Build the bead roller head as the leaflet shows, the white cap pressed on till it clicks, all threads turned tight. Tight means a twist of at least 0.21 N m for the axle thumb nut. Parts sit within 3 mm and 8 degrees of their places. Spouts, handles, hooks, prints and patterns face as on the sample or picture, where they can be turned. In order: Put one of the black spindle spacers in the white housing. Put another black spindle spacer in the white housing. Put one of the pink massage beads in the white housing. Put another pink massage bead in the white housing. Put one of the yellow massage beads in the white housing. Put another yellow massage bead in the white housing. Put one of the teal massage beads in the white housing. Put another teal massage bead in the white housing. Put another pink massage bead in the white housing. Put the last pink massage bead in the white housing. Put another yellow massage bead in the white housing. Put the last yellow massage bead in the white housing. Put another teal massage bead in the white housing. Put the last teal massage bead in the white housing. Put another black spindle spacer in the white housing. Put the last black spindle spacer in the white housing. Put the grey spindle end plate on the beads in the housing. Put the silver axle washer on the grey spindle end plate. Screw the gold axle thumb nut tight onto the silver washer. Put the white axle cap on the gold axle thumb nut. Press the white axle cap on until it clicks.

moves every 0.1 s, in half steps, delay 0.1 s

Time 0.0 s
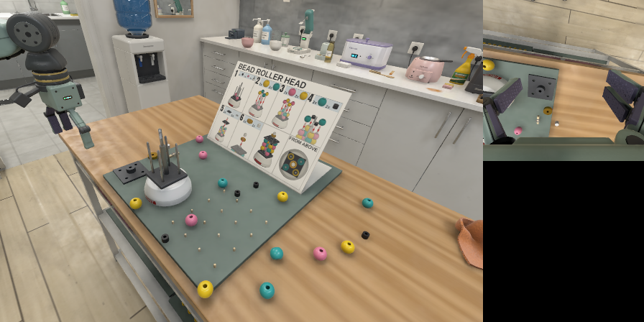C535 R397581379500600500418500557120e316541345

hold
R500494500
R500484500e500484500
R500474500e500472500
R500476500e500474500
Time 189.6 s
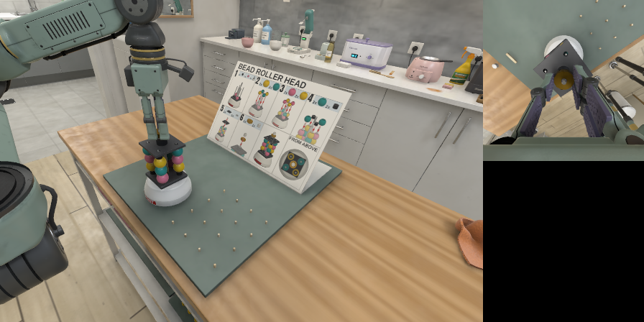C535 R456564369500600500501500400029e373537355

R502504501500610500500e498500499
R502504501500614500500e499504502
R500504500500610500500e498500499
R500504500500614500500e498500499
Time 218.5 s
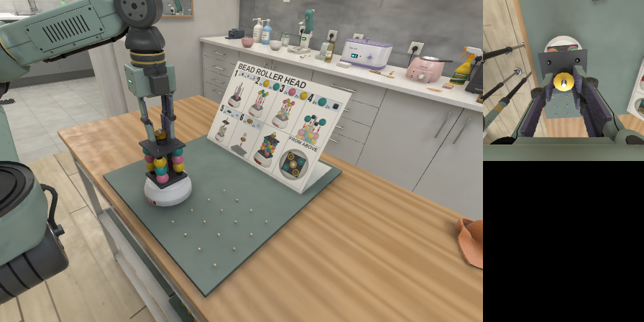C535 R456566369500600500581500559029e373537354

R500500500500602500500e501496498
R500500500500602500500e500494496
R500500500500604500500e500494496
R500500500500602500500e501496498
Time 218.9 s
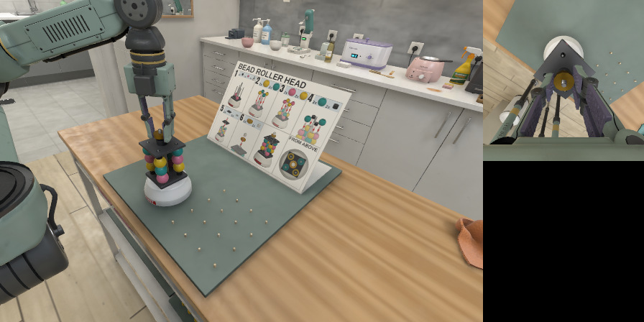C535 R456566369500600500599500486029e373537354

R500500500500602500500e501502503
R500500500500602500500e502504504
R500500500500604500500e502500501
R500500500500602500500e501496498
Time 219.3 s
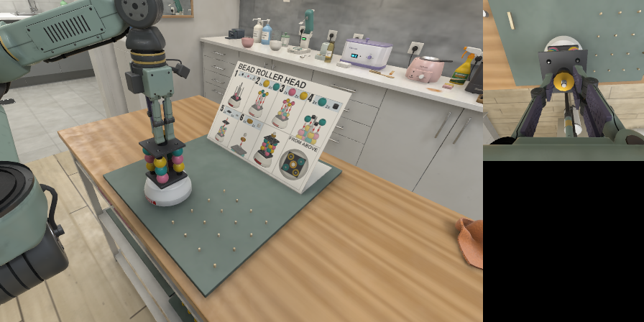C535 R456566369500600500561500421029e373537355

R500500500500602500500e502500501
R500500500500602500500e502504504
R500500500500604500500e500500500
R500500500500602500500e499496497
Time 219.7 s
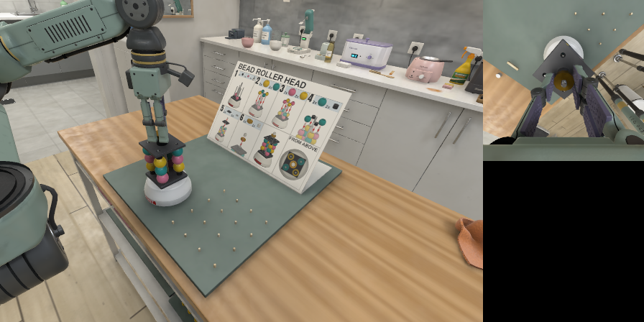C535 R456566369500600500489500401029e373538355

R500500500500602500500e501502503
R499500502500600500500e501504503
R499500502500602500500e500500500
R499500502500598500500e498500499
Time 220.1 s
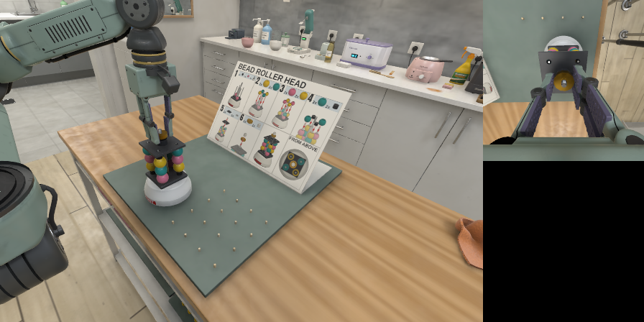C535 R456566369500600500423500436029e373538355

R499500502501584498500e498500499
R499500502501568498500e499496495
R499500502500558500500e499494495
R501500503502552501500
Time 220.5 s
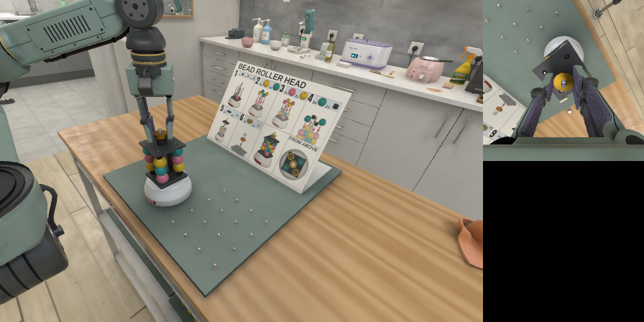C535 R456566368500600500401500490029e373537354

R501500503503534499500
hold
R502500504
hold
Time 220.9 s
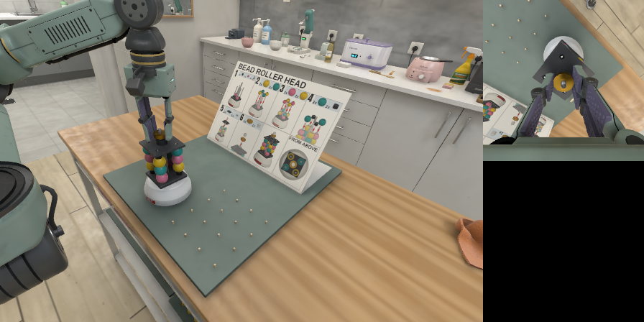C535 R456566368500600500400500509028e373539356

R502500504500502500513
hold
hold
hold
hold
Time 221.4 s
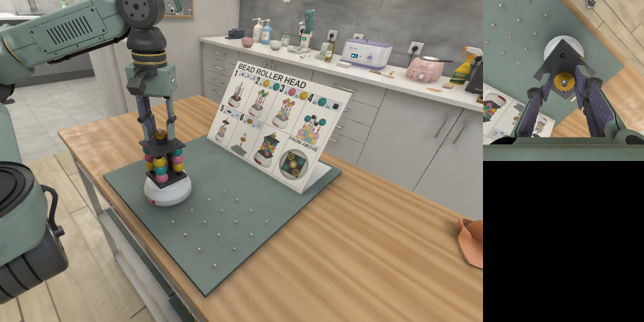C535 R456566369500600500400500510040e374539356

hold
R500498500
R501482498
R500464500
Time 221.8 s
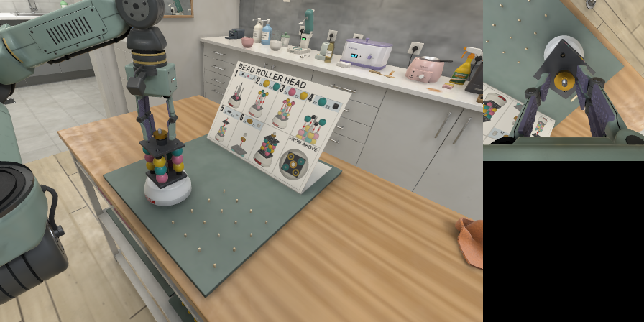C535 R456565369500600500400500510042e374539356

R498452503
R497450512500498500500e510472492
R491464534500492500500
R485482561500486500500
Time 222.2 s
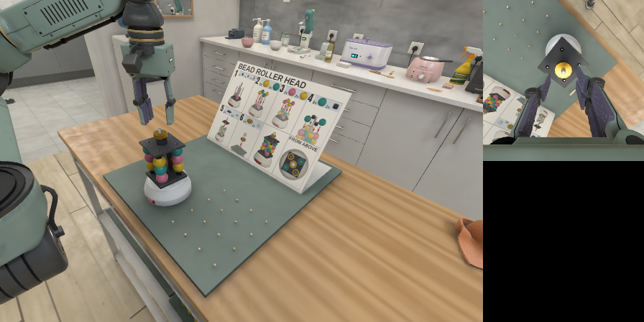C535 R455555371500600500400500508042e376534355

R478508580500482500500
R475530588500480500500e495514504
R477552582502480501500e487500490
R478566575503478499500e486504492
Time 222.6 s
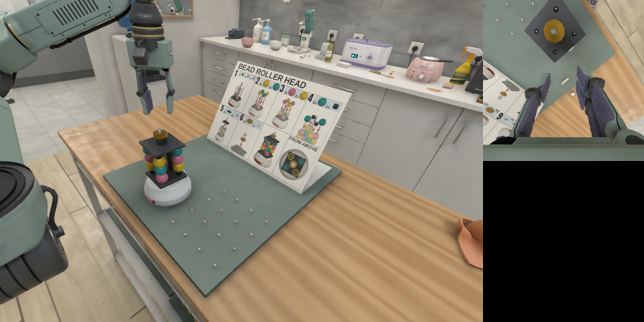C535 R451558388500600499400500495042e376535356

R479572574503478499500e491520504
R480572572502480501500e495530513
R482574573502480501500e499534518
R482574573503478499500e501534517
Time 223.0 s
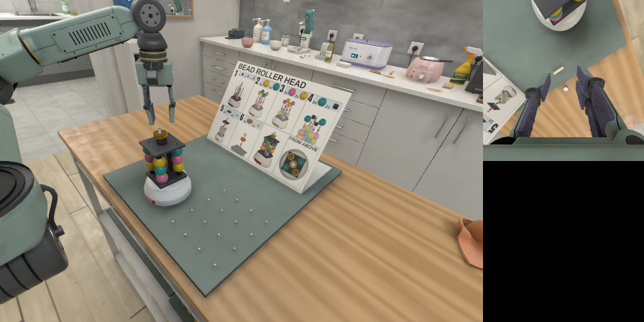C535 R446573404500600499402499479042e374538356

R480574572501478498500
R480572572501480498500
R481570570502480501500
R483564564502482501500
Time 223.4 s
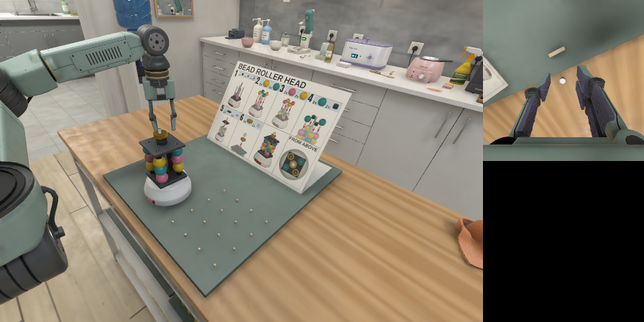C535 R442589419500600499407500464042e375546361

R486552550503486499500
R492534533503490499500
R497518517
hold
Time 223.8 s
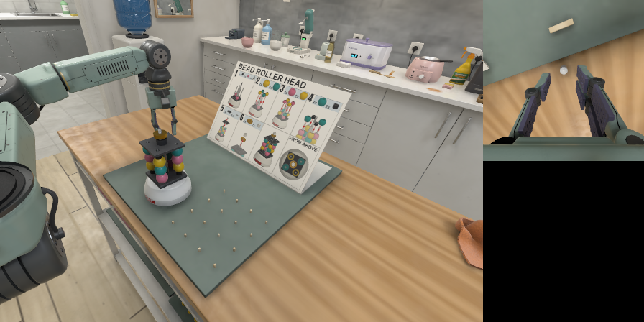C535 R439598429500600500410500455042e378552364

hold
hold
R498516499500500500488
R498532499
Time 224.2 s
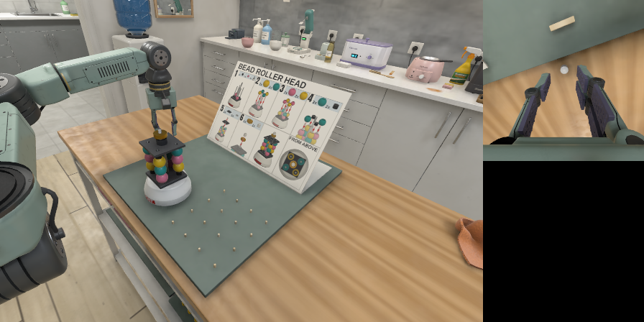C535 R439599429500600500410500455042e378552364

R498540499
R499538497
R500534500
R500530500
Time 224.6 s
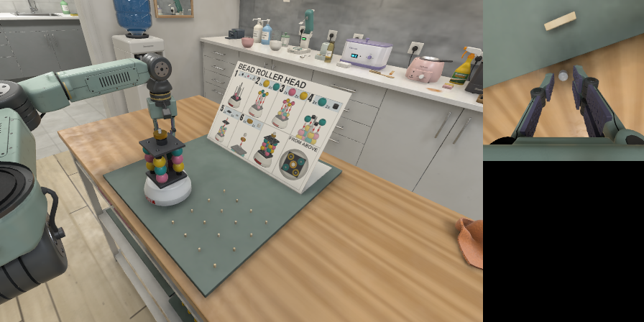C535 R439607429500600500411500455030e377556364

R500518500
hold
hold
R500500500500500500478
hold
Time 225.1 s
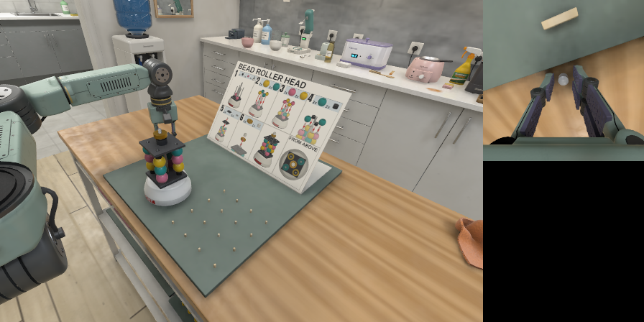C535 R439610429500600500410500455030e376558365

hold
hold
hold
hold
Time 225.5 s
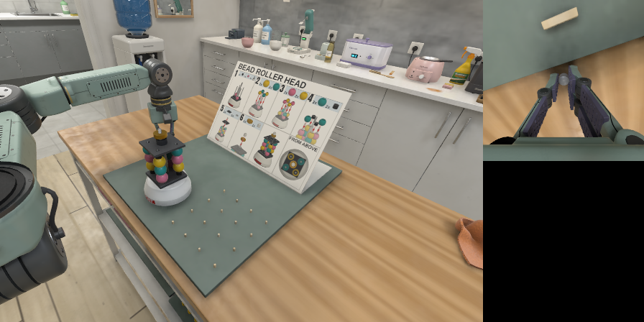C535 R439610429500600500411500455015e376558365

hold
hold
R500496500
R500480500
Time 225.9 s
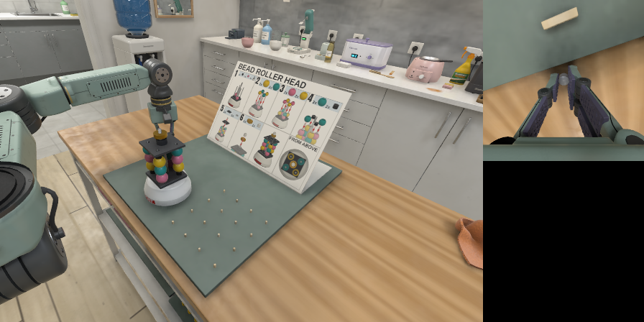C535 R439610429500600500411500455014e376558365

R500462500
R501452498
R502446497
R504444489
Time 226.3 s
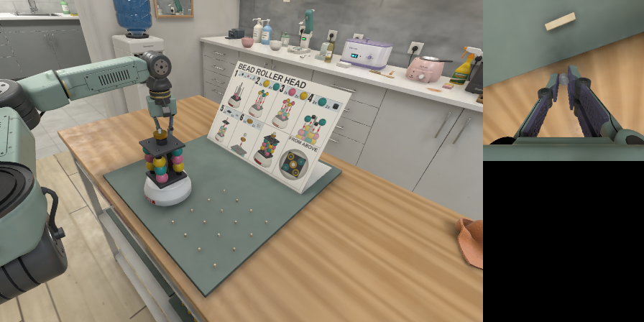C535 R439603429500600500411500455014e377554364

R505442475
R512440453
R517438436
R521436426
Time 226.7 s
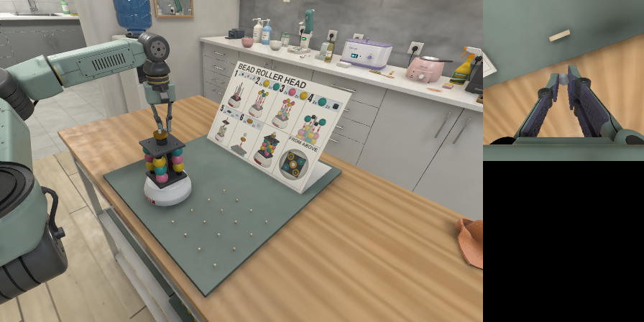C535 R441591423500600500410500455014e376548362

R521434422
R522434420
R522434420
R521434422
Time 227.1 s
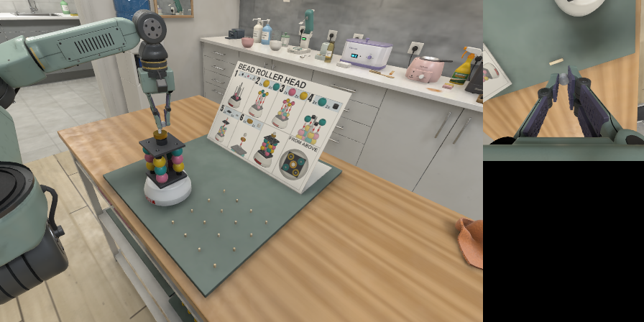C535 R445576406500600501410500455014e374539356

R524434421e502470485
R523438418e505486496
R524446414e505490499
R524462414e504494500
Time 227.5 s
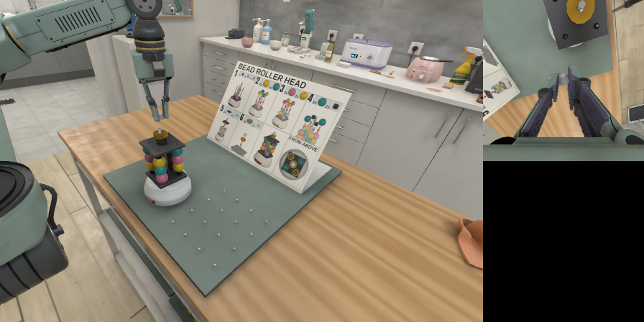C535 R450562389500600501411500455014e374533353

R525478415e505492499
R520490432e504502505
R515498451e504502505
R508500475e502502504
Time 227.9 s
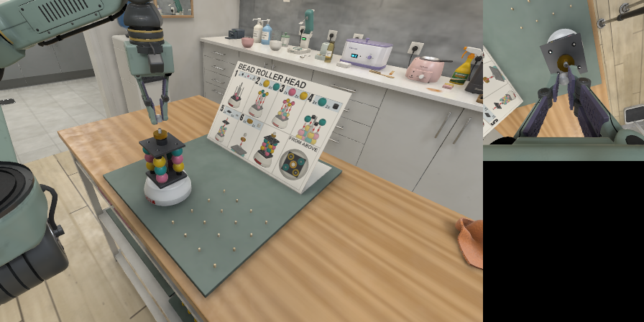C535 R455556372500600501410500455014e375532353

hold
hold
hold
R498510503
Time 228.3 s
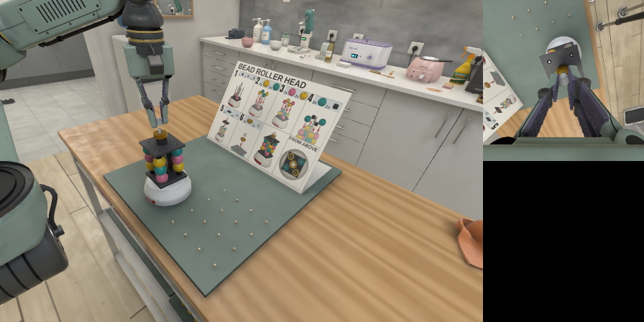C535 R456556368500600500411500455014e375532353

R499516506
R500516504
R499514502
R499512502
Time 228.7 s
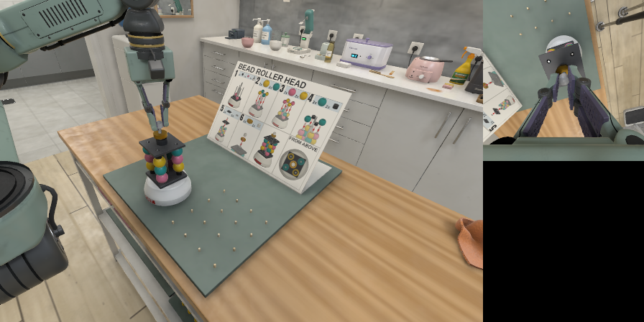C535 R456559369500600500411500455014e374534354

R500510500
R500508500
hold
hold
